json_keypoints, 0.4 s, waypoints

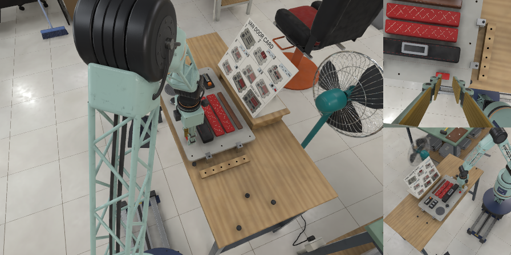R 515 -381 103, 0 0 -100, -100 1 0, 37. Base. Camera -38 -177 1036, 53 -21 -82, -36 -93 0
{"arm": {"points": [514.7, -381.0, 223.2, 543.6, -381.2, 103.3, 486.7, -380.7, 103.1]}, "base": [0.0, 0.0, 0.000]}

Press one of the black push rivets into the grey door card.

{"arm": {"points": [481.2, -377.1, 229.9, 505.2, -389.7, 109.7, 456.3, -363.7, 110.0]}, "base": [-0.1, 0.0, 0.000]}
